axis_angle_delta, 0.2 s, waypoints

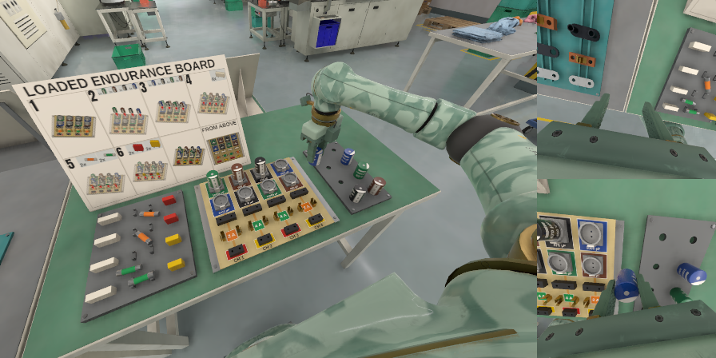R 494 -331 90, -1 0 -100, 31 -95 0, 34. L 415 435 164, 0 0 -100, 1 -100 0, 58. Base. Head -23 50. Camera 144 -30 495, 60 -25 -76, -39 -92 0

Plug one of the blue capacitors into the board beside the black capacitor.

right position: 5.5 6.7 -0.9; rotation: 0.01 -0.05 -1.00 11.7; gripper: 2.4
left position: -0.1 0.1 0.0; rotation: -0.41 -0.51 -0.76 0.6
base: 0.0 0.0 0.0
head: 0.1 0.0
